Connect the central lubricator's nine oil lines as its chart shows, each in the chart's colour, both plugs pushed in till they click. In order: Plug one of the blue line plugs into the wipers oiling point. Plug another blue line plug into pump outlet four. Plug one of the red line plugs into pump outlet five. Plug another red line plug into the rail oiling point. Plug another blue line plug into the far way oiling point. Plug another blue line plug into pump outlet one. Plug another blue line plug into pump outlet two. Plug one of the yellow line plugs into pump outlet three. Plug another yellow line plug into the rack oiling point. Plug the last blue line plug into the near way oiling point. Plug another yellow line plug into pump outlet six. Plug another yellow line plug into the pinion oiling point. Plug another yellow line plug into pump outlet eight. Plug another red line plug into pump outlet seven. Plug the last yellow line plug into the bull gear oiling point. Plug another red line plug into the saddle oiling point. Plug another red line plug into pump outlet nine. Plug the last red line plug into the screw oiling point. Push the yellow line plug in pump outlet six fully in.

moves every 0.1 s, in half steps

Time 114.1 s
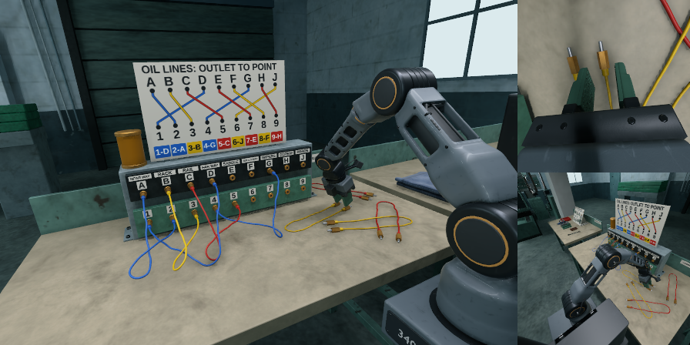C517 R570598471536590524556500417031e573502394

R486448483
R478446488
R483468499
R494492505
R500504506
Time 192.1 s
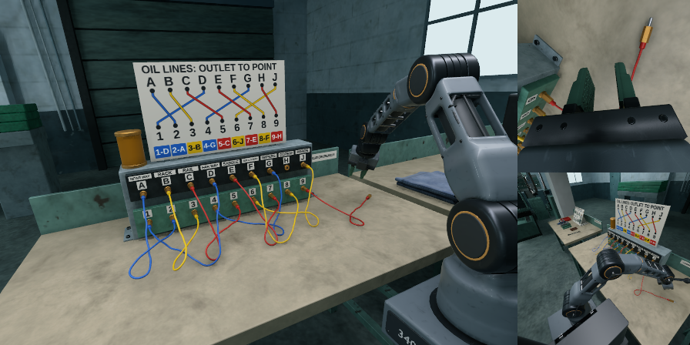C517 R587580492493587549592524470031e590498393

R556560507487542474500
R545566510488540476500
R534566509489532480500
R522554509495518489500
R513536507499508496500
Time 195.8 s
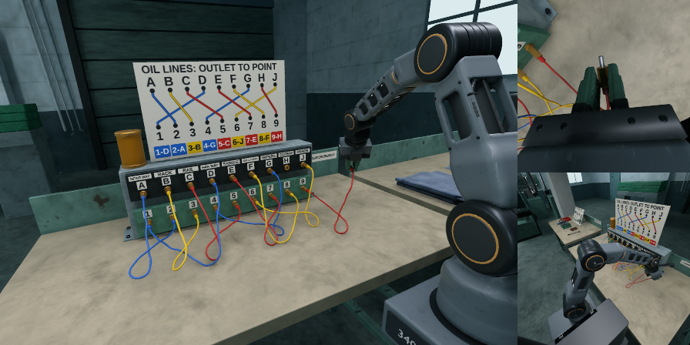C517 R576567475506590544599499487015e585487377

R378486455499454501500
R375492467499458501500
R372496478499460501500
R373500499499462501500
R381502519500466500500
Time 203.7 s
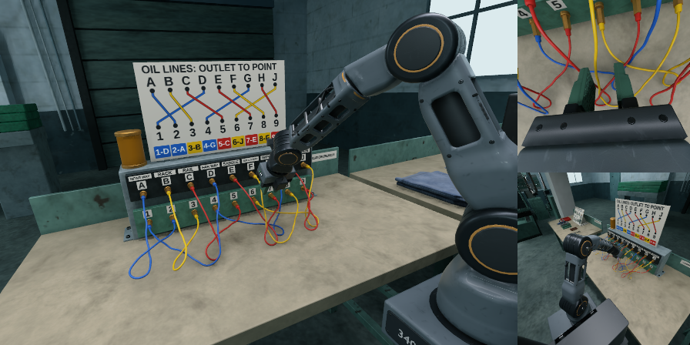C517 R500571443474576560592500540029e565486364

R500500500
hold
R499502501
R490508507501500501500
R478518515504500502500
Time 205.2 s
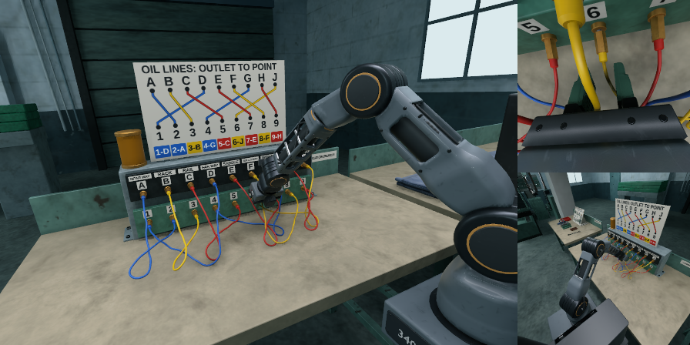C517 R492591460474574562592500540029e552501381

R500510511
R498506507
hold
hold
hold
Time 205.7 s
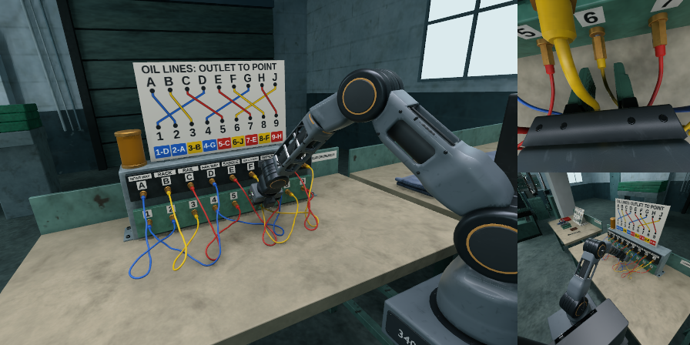C517 R492592462474574562592500540029e551503382

R497508508
R492516518
R491518520
R492514515
R495510510
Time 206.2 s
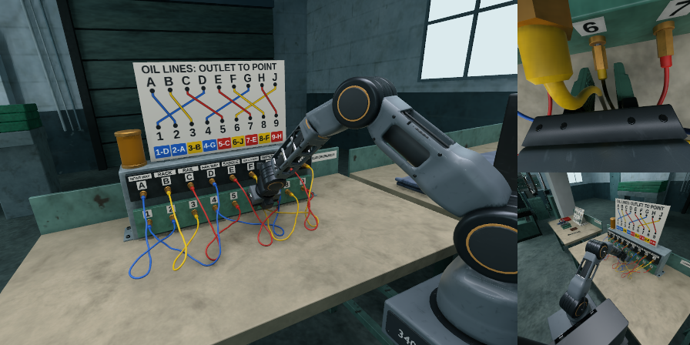C517 R491595465474574562592500540029e549506385

hold
R500504503
hold
R500502500499500499472
hold
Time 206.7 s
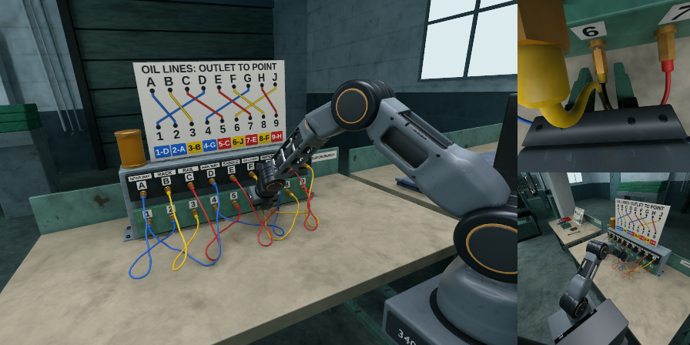C517 R490596466474574562592499540029e549507385

hold
hold
hold
hold
hold
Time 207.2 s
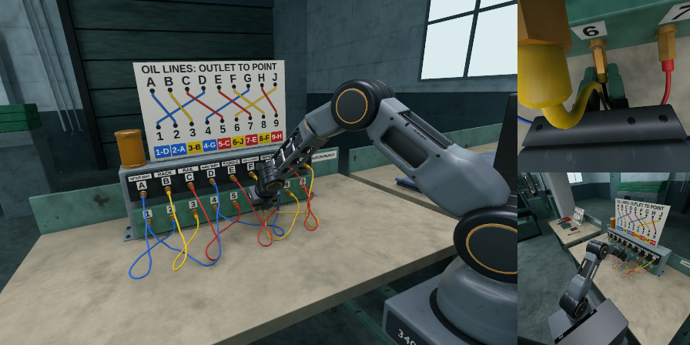C517 R490596466474574562592499540015e549507385

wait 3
R500502503
R498502504
R498502507
R495502510
R495502513
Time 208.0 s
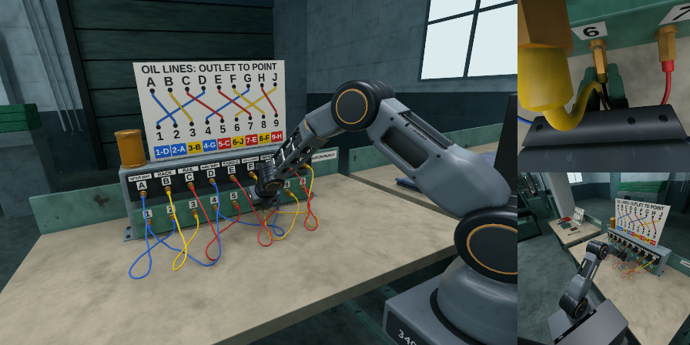C517 R490596466474574562592499540015e549508385

R495502513
R495502510
hold
R497502506
R498502504
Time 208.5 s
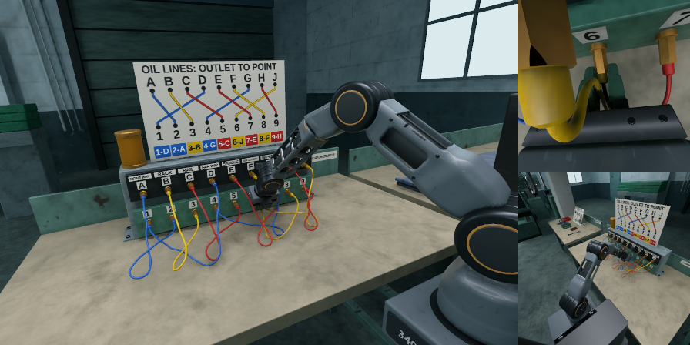C517 R490596467474574562592499540015e548508386

R500502503
R500502500
R500502500500500500500
hold
hold
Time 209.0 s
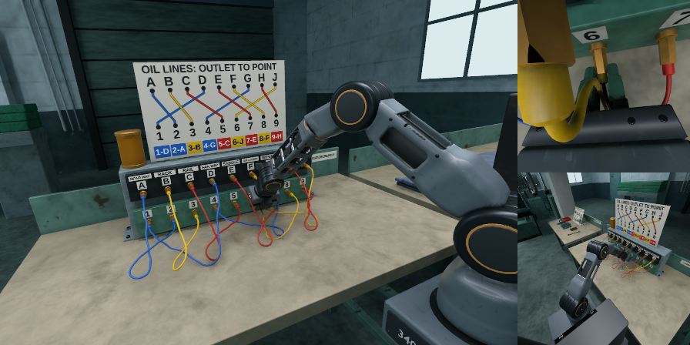C517 R490596467474574562592499540015e549508386

R501502499
hold
R503502497
hold
hold
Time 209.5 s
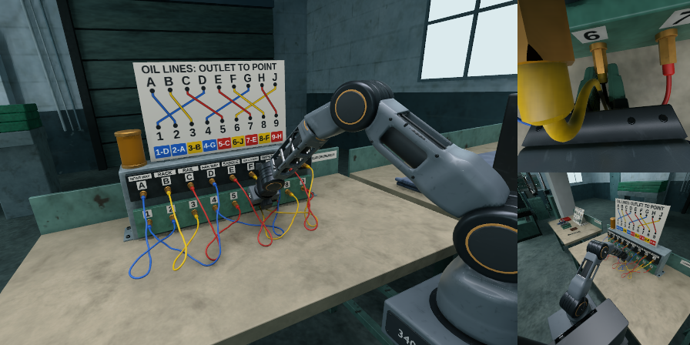C517 R490596467474574562592499540015e549508386

R501502499499500499514
R501502501
hold
hold
hold
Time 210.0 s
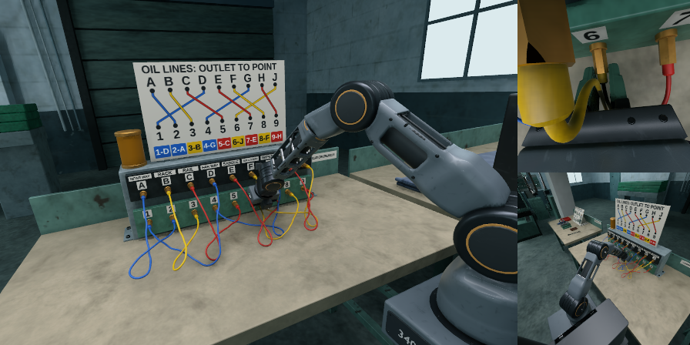C517 R490596467474574562592499540022e549508386

hold
hold
R505494490
R508486479
R508474473
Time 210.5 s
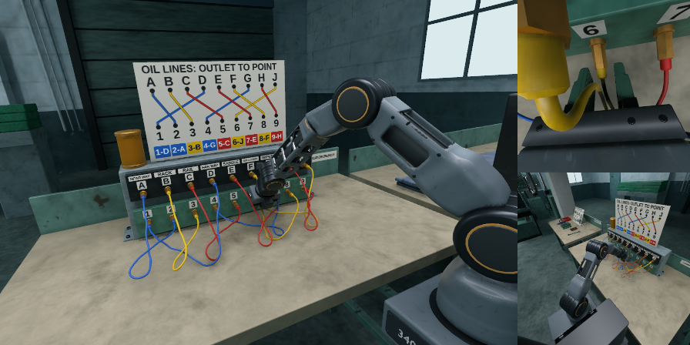C517 R491595465474574562592499540029e549506384

R508468471
R508460462
R508450454
R513442447
R519436444
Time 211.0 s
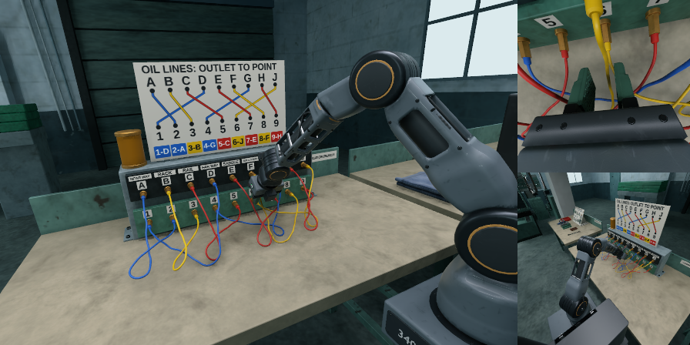C517 R493582453474574562592499540029e555495374

R526430443
R534426443499500501511
R543426449494500497500
R548426455489502494521
R549426459486502494500
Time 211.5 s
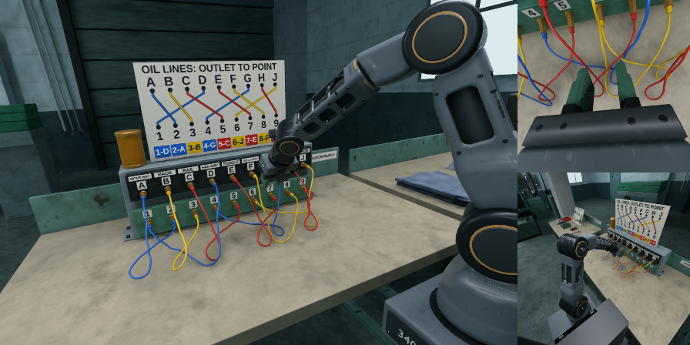C517 R503561438475577559592499540037e570482359

R551428460486500494524
R546432462486500494500
R542438466487500493500
R535448473490500495500
R526460478492500497500
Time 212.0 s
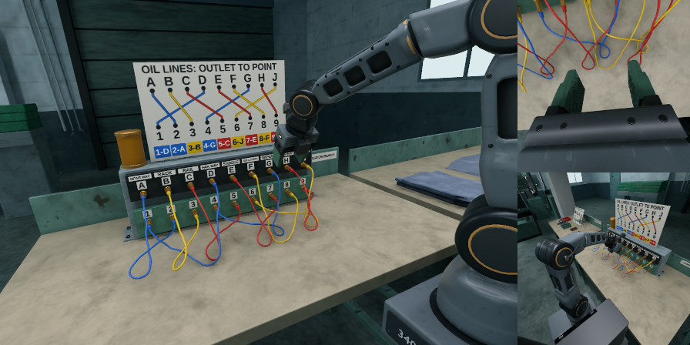C517 R515544428479584550592500540061e584478346

R514478489
hold
hold
R500500500
hold
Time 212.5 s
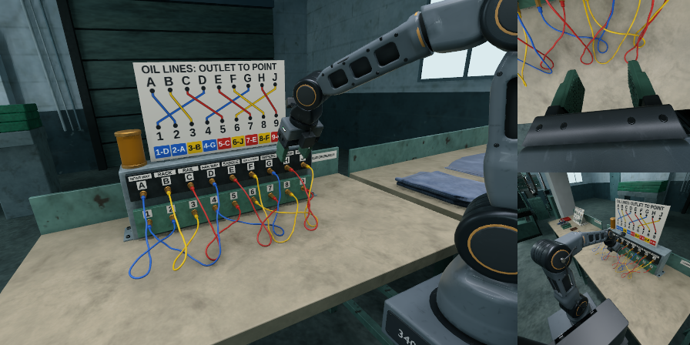C517 R517541426480586548592500540061e586478345

hold
hold
hold
hold
hold
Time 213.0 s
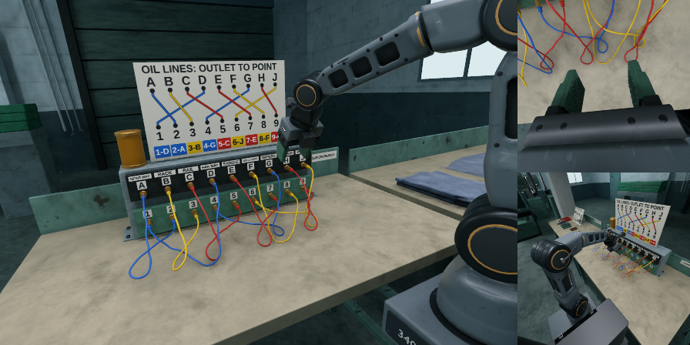C517 R517541426480586548592500540061e586478345

done
